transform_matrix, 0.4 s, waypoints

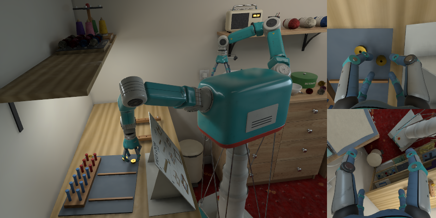R 429 -198 310, 0 0 -100, 0 100 0, 126, tips 0 -73 123, 72 0 123, 0 72 123, -72 0 123. L 181 555 46, 0 0 -100, 35 -94 0, 51, tips 0 33 123, 33 0 123, 0 -32 123, -32 0 123. Base. Camera -775 791 792, 82 -37 -44, -43 -90 -5
right matrix: -1.000 -0.001 -0.004 0.429 -0.001 1.000 0.001 -0.198 0.004 0.001 -1.000 0.310; gripper: 0.126; thumb: 0.000 -0.073 0.123; index: 0.072 0.000 0.123; middle: 0.000 0.072 0.123; ring: -0.072 0.000 0.123
left matrix: 0.938 0.346 0.003 0.181 0.346 -0.938 -0.001 0.555 0.002 0.002 -1.000 0.046; gripper: 0.051; thumb: 0.000 0.033 0.123; index: 0.033 0.000 0.123; middle: 0.000 -0.032 0.123; ring: -0.032 0.000 0.123
base: 0.000 0.000 0.000

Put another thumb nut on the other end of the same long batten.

left matrix: 0.938 0.346 0.003 0.183 0.346 -0.938 -0.001 0.555 0.002 0.002 -1.000 0.030; gripper: 0.040; thumb: 0.000 0.026 0.123; index: 0.026 0.000 0.123; middle: 0.000 -0.027 0.123; ring: -0.026 0.000 0.123
